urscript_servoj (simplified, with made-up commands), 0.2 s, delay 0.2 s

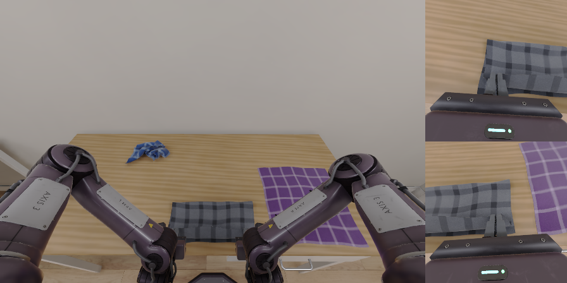R joints 71 24 -134 124 -64 -84 13, 318 -131 862, 67 0 -74, 0 -100 0, 2. L joints 76 23 -140 125 -56 -82 12, 320 144 862, 67 1 -74, 1 -100 0, 3. Torso joints 820. Base. Head 0 45. Camera 138 0 1533, 70 0 -71, 0 -100 0
right: servoj([1.2414, 0.4249, -2.3347, 2.1608, -1.1175, -1.4635, 0.2260])
right: rq_move(250)
left: servoj([1.3274, 0.3992, -2.4430, 2.1808, -0.9861, -1.4363, 0.2043])
left: rq_move(249)
set_torso([0.820])
set_base([0.000, 0.000, 0.0000])
set_head([-0.0016, 0.7859])

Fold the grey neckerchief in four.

right: servoj([1.2405, 0.4156, -2.3428, 2.1528, -1.1177, -1.4582, 0.2345])
right: rq_move(247)
left: servoj([1.3349, 0.3824, -2.4585, 2.1757, -0.9734, -1.4259, 0.2113])
left: rq_move(246)
set_base([0.000, 0.000, -0.0001])
set_head([-0.0006, 0.7856])
